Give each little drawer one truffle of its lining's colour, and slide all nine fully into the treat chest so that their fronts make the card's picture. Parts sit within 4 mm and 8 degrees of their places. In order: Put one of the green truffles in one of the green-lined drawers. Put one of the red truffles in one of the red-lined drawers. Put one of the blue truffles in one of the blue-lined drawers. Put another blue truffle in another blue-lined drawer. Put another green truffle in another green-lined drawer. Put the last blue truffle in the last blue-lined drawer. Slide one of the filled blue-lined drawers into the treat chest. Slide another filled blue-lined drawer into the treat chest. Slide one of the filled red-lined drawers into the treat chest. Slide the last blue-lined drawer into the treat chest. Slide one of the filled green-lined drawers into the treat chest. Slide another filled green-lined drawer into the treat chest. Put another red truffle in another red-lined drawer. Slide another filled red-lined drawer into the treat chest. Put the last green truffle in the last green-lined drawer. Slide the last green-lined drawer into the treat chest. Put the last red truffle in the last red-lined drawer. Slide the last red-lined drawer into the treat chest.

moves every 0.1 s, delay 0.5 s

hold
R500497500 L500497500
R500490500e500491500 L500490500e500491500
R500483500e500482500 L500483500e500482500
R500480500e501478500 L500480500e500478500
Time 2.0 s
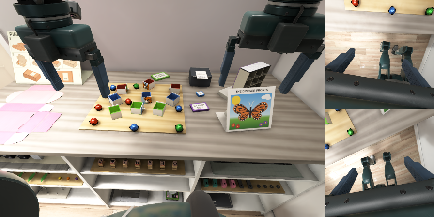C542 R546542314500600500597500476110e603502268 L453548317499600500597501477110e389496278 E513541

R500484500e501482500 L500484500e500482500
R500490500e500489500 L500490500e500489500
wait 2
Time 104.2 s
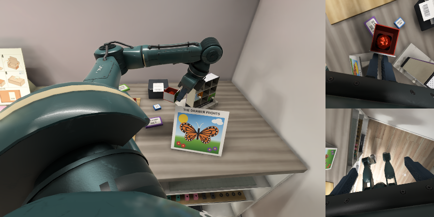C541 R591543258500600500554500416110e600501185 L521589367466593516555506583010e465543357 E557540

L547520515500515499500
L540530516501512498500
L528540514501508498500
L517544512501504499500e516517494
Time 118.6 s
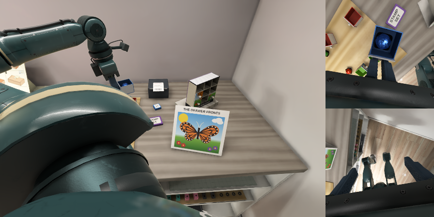C541 R591542258500600500554500416110e600502185 L460578365509599506556500417010e401530310 E557540

L554500496500481500500
L554500496500480499500
L554500497500480499500
L553501498500480500500
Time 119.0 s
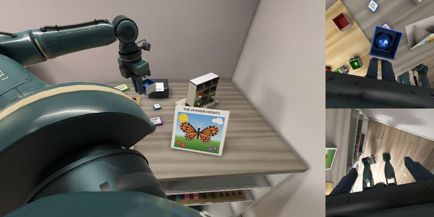C541 R591542258500600500554500416110e600502185 L483578363507599509577500436010e411531327 E557540

L552502499501481500500e558525529
L551503500501481500500e557519522
L549504503500481500500
L546505505500481500500
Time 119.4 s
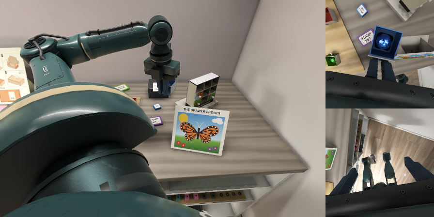C541 R591542258500600500554500416110e600502185 L508578362504599510593500462010e430540346 E557540

L544507507500481499500e546505506
L542508510501481499500e541495504
L539509513501481499500e537492502
L536511516501481500500e537499499
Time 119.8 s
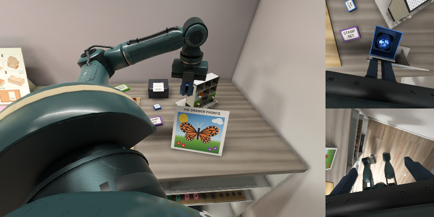C541 R591542258500600500554500416110e600502185 L526580362500599511599501486010e455548356 E557540

L534512519500481500500e536502497
L532514521500481500500e535504495
L531514522500481499500e533501494
L528513521501482499500e532502492
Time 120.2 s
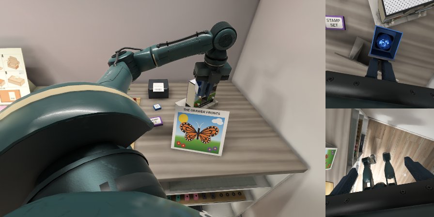C541 R591542258500600500554500416110e600502185 L546583367497599511599501517010e473548358 E557540

L518511519501485500500e524502493
L509509516500489500500e515502495
L503504511500494499500e505501498
Le500499500
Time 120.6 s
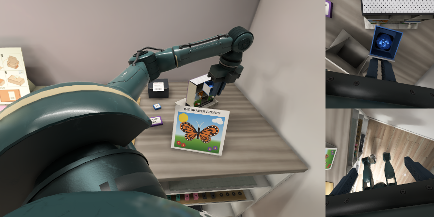C541 R591542258500600500554500416110e600502185 L558588374494599510592501540010e488549356 E557540

hold
hold
hold
L499500502
